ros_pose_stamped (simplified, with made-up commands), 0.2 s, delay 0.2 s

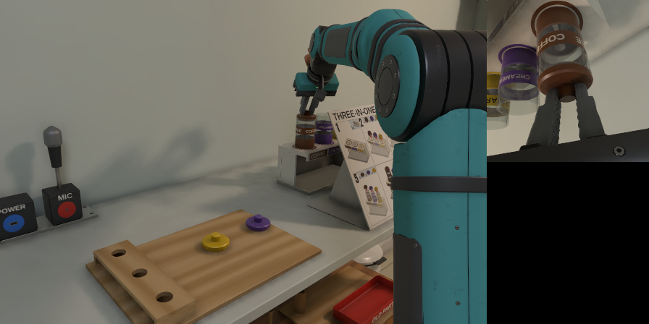R 568 -705 1058, 40 -42 -82, 73 69 0, 18. Camera 114 316 1249, 52 -79 -31, -83 -56 2
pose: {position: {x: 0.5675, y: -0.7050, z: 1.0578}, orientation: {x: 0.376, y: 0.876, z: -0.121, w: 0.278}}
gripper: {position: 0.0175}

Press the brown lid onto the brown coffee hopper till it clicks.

pose: {position: {x: 0.5678, y: -0.7042, z: 1.0591}, orientation: {x: 0.377, y: 0.878, z: -0.117, w: 0.273}}
gripper: {position: 0.0345}
